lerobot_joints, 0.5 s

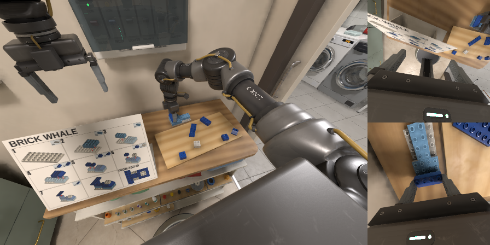R joints 94 11 -116 58 -71 16 48, 648 -192 56, 0 0 -100, -100 0 0, 62. L joints 156 0 -146 96 -27 61 -172, 497 101 402, 0 0 -100, 0 -100 0, 110. Torso joints 744. Head -24 48. Camera 122 -32 599, 61 -27 -74, -41 -91 0
{"right_j1.pos": 94.2, "right_j2.pos": 11.3, "right_j3.pos": -115.7, "right_j4.pos": 57.8, "right_j5.pos": -70.8, "right_j6.pos": 16.2, "right_j7.pos": 48.3, "right_grip.pos": 57, "left_j1.pos": 155.5, "left_j2.pos": -0.5, "left_j3.pos": -146.4, "left_j4.pos": 95.8, "left_j5.pos": -26.9, "left_j6.pos": 60.5, "left_j7.pos": -172.5, "left_grip.pos": 100, "t1.pos": 744.5, "pan.pos": -24.0, "tilt.pos": 47.8}

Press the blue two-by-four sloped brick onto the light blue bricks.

{"right_j1.pos": 93.3, "right_j2.pos": 10.8, "right_j3.pos": -115.8, "right_j4.pos": 56.7, "right_j5.pos": -70.3, "right_j6.pos": 16.0, "right_j7.pos": 48.4, "right_grip.pos": 47, "left_j1.pos": 155.5, "left_j2.pos": -0.5, "left_j3.pos": -146.4, "left_j4.pos": 95.7, "left_j5.pos": -26.9, "left_j6.pos": 60.6, "left_j7.pos": -172.5, "left_grip.pos": 100, "t1.pos": 744.5, "pan.pos": -23.9, "tilt.pos": 47.8}
